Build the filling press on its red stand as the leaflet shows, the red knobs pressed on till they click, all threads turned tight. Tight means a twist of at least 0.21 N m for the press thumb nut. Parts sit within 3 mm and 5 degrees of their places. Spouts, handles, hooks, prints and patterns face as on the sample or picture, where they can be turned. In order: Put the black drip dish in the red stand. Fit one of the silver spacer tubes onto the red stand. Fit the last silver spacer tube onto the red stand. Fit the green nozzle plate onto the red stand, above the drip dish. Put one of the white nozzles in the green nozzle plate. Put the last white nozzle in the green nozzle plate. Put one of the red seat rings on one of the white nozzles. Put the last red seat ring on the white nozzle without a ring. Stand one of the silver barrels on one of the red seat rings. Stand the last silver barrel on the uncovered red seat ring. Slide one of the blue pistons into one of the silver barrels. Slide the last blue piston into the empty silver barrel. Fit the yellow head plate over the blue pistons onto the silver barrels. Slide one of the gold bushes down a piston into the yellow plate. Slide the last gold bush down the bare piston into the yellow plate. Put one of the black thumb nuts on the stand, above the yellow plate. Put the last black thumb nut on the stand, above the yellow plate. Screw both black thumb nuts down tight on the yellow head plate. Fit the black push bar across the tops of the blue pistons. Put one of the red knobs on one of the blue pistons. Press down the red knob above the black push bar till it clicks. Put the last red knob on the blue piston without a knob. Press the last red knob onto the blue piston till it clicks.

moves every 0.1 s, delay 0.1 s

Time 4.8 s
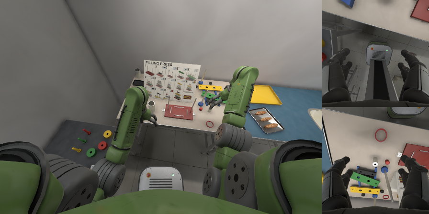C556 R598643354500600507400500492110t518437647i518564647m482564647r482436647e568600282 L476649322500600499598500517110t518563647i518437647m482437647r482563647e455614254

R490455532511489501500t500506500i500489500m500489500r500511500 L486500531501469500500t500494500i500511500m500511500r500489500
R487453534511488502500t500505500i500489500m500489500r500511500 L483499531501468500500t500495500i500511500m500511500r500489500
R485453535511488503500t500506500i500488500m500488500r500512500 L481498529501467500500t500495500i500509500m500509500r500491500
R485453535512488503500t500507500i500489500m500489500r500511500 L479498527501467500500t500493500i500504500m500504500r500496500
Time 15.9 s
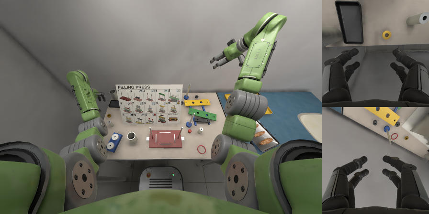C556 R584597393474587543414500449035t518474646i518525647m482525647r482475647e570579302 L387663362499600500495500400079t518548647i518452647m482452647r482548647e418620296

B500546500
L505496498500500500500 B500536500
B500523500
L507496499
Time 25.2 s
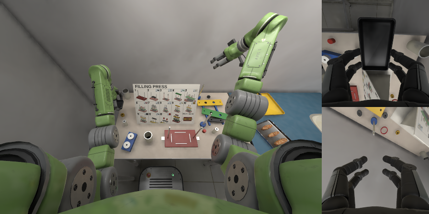C557 R586597392475587543414500449035t518474646i518525647m482525647r482475647e578579301 L428650354501600499499501600064t518540646i518461646m482460646r482540646e445612282

B469464500
B464458499
B461455499
B462456500
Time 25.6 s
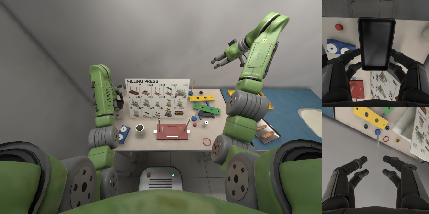C556 R586597392475586543414500449035t518474646i518525647m482525647r482475647e575579303 L428649355500600500499500600064t518540646i518461646m482460646r482540646e442612284

B466461500
B472468500
B481478500
R495499501 B490489500
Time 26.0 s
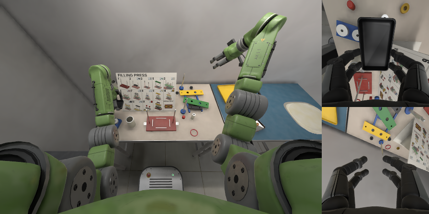C556 R584597394474586543414500449035t518474646i518525647m482525647r482475647e573579305 L426649356500600500499500600064t518540646i518461646m482460646r482540646e441613286

hold
hold
hold
hold
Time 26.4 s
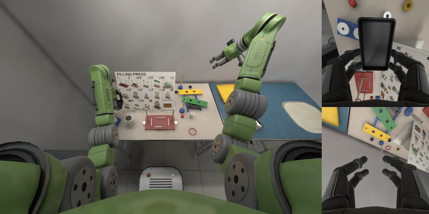C556 R585597393475587543414500449035t518474646i518525647m482525647r482475647e576579302 L428650355500600499499501600064t518540646i518461646m482460646r482540646e443612284

hold
hold
hold
hold
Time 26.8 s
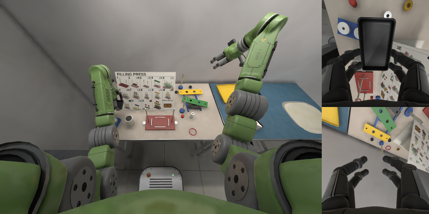C556 R585597393475586543414500449035t518474646i518525647m482525647r482475647e575579303 L427649355500600500499500600064t518540646i518461646m482460646r482540646e442612284

hold
L501500499
L512499497
L526497496
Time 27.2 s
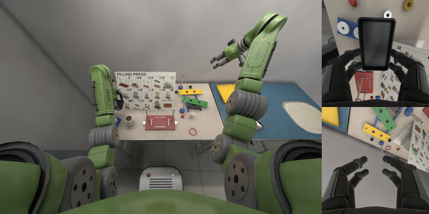C556 R585597393475587543414500449035t518474646i518525647m482525647r482475647e576579302 L430649355500600500499500600064t518540646i518461646m482460646r482540646e444613283

L541496499
L552495505
L558498509
L559502511
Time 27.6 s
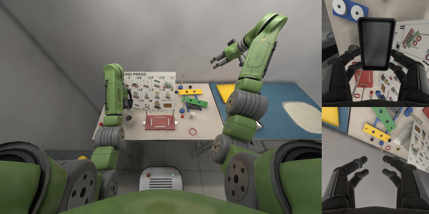C556 R585597393475587543414500449035t518474646i518525647m482525647r482475647e575579303 L451648357500600500499500600064t518540646i518461646m482460646r482540646e451613285

L559506510
L559509507
L558513501
L557518496
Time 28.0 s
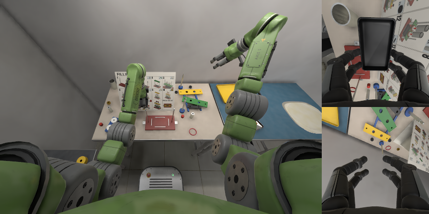C556 R585597393475587543414500449035t518474646i518525647m482525647r482475647e575579302 L477652360499600499499501600064t518540646i518461646m482460646r482540646e462616289

L553523489
L549526481
L542529473
L534531467
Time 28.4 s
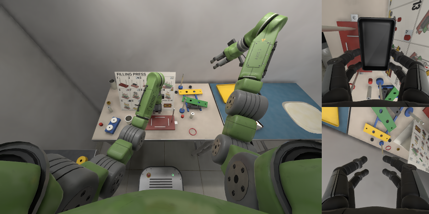C556 R585597393475587543414500449035t518474646i518525647m482525647r482475647e575579302 L498664353499600500499500600064t518540646i518461646m482460646r482540646e470624285

L523529465
L513524467
L506517473
L502512480
